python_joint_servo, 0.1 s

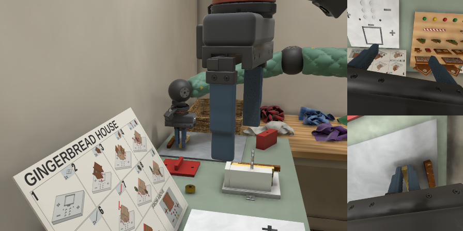R joints 91 27 -101 76 -87 79 -48, 929 -105 30, 0 0 -100, 99 13 0, 12. L joints 29 105 -13 114 109 -99 21, 519 631 347, 0 0 -100, 0 100 0, 110. Torso joints 622. Base. Camera 436 968 453, 42 -87 -25, -90 -43 -2
right.servo_j([1.585, 0.471, -1.762, 1.331, -1.520, 1.384, -0.845])
right.gripper.move(0.012)
left.servo_j([0.506, 1.833, -0.220, 1.996, 1.906, -1.736, 0.361])
left.gripper.move(0.110)
torso.move(0.622)
base.move(0.000, 0.000, 0.000)

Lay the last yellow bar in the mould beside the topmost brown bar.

right.servo_j([1.605, 0.487, -1.754, 1.383, -1.514, 1.405, -0.912])
right.gripper.move(0.011)
left.servo_j([0.508, 1.834, -0.222, 1.997, 1.906, -1.736, 0.361])
